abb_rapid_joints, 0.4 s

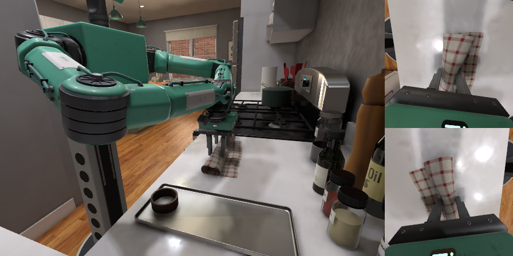R joints 73 24 -88 100 74 -87 -14, 537 -32 36, 0 2 -100, -100 -2 0, 35. L joints 80 29 -96 105 78 -82 -11, 529 77 36, 0 1 -100, 100 2 0, 34. Torso joints 726. Base. Camera 704 -613 320, -38 87 -30, 92 39 -4
T_ROB_R: MoveAbsJ [72.9,23.6,-87.6,100.5,73.5,-87.1,-14.5], vmax, fine, tool0;
T_ROB_R: g_MoveTo 34.9;
T_ROB_L: MoveAbsJ [79.7,29.0,-96.5,104.9,77.7,-81.7,-11.4], vmax, fine, tool0;
T_ROB_L: g_MoveTo 34.5;
Set_torso [726.2];
Set_base [0.0,0.0,0.0];

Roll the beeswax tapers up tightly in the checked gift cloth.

T_ROB_R: MoveAbsJ [75.2,24.1,-85.5,100.3,76.4,-89.5,-15.7], vmax, fine, tool0;
T_ROB_L: MoveAbsJ [82.1,29.7,-94.4,104.5,80.7,-84.0,-13.2], vmax, fine, tool0;
T_ROB_L: g_MoveTo 40.5;
Set_base [-0.1,0.2,0.0];
